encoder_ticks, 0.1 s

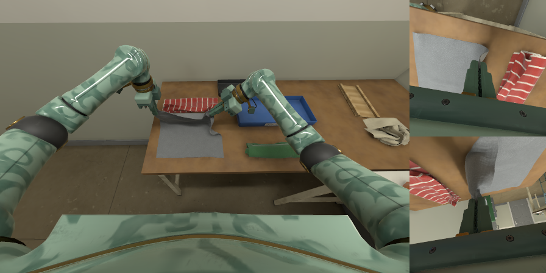R joints 49 17 -36 81 105 -97 -27, 533 -32 110, -2 73 -69, -100 -2 1, 3. L joints 66 32 -57 87 110 -129 1, 532 208 115, -1 0 -100, 100 0 -1, 2. Torso joints 323. Base. Head 0 58. Camera 141 0 545, 53 0 -85, 0 -100 0
2609,2244,1639,2966,3247,942,1746,3,2805,2415,1402,3041,3298,575,2062,2,323,0,0,2048,2049,2708

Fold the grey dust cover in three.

2635,2212,1632,2873,3220,947,1694,3,2789,2375,1422,2961,3227,611,1987,1,323,0,0,2048,2050,2707
